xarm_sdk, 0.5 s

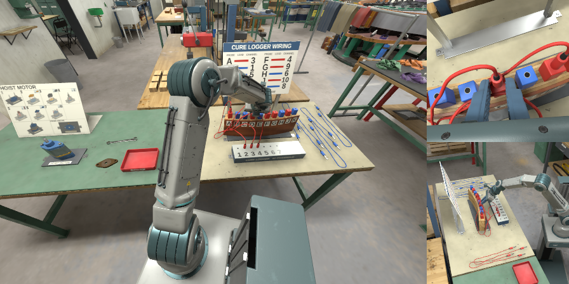R -116 -642 186, 3 -66 -75, -100 -5 0, 18. Base. Head -77 47. Camera -59 73 681, 15 -66 -73, -97 -22 0
arm.set_servo_cartesian([-116.3, -642.3, 186.3, 179.9, -41.4, -87.1])
arm.set_gripper_position(143)
base.move(0.0, 0.0, 0.0)
head.move(-77.0, 47.0)

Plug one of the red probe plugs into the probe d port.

arm.set_servo_cartesian([-115.3, -655.6, 181.7, 180.0, -41.3, -87.2])
arm.set_gripper_position(113)
base.move(0.1, 0.0, 0.0)
